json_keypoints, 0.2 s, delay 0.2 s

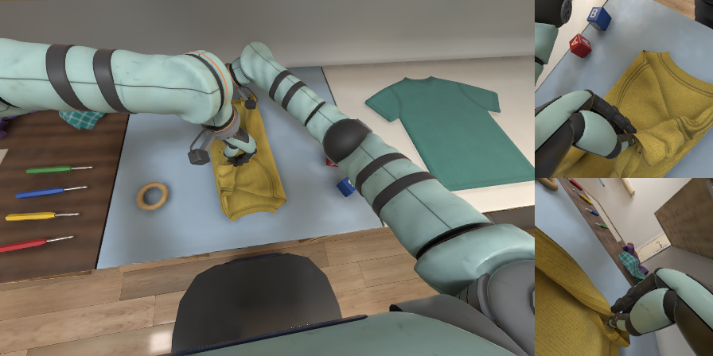R 655 98 28, 15 37 -92, -4 93 37, 0, tips 13 31 105, 18 42 105, 3 39 105. L 433 21 67, 1 39 -92, -10 92 39, 0, tips 11 -37 102, 17 -45 105, 3 -46 104. Base. Head -9 49. Camera 220 -12 438, 40 -10 -91, -14 -99 4
{"right": {"points": [637.1, 53.7, 138.0, 655.6, 89.0, 24.4, 654.9, 107.5, 31.8], "thumb": [12.6, 30.7, 105.0], "index": [18.4, 41.6, 105.4], "middle": [3.2, 38.9, 105.1]}, "left": {"points": [432.5, -25.6, 177.4, 432.2, 30.2, 70.7, 434.2, 11.8, 63.0], "thumb": [10.5, -36.7, 102.4], "index": [17.3, -44.6, 104.6], "middle": [3.0, -46.0, 104.2]}, "base": [0.0, 0.0, 0.000], "head": [-0.150, 0.849]}

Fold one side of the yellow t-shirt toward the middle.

{"right": {"points": [637.2, 54.7, 137.7, 655.8, 90.0, 24.1, 655.0, 108.6, 31.5], "thumb": [16.5, 61.0, 90.2], "index": [14.9, 21.1, 94.2], "middle": [4.6, 30.4, 98.9]}, "left": {"points": [431.9, -23.8, 171.0, 430.3, 33.4, 65.0, 432.3, 15.1, 57.0], "thumb": [16.1, -58.3, 91.3], "index": [16.5, -29.1, 97.1], "middle": [3.8, -38.1, 100.2]}, "base": [0.2, 0.0, 0.000]}
